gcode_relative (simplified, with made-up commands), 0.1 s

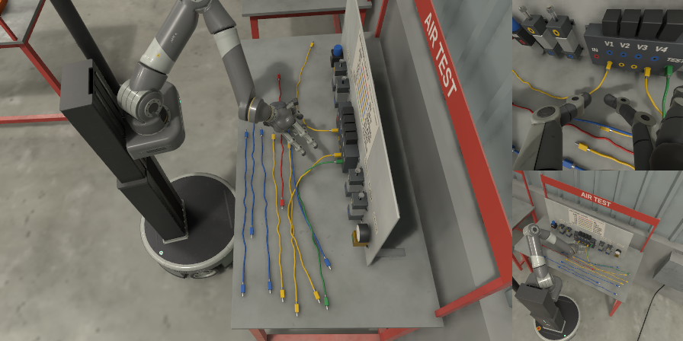R 607 -53 155, 69 16 -71, 5 -98 -18, 21, tips 0 -23 176, 30 125 157, 0 21 178, -30 125 157. Base. Camera 342 -923 1368, 3 50 -87, 97 -21 -8

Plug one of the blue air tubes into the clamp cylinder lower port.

G91 G1 X-1.5 Y4.5 Z-2.0 A-0.6 B-0.6 C4.0 S21.5
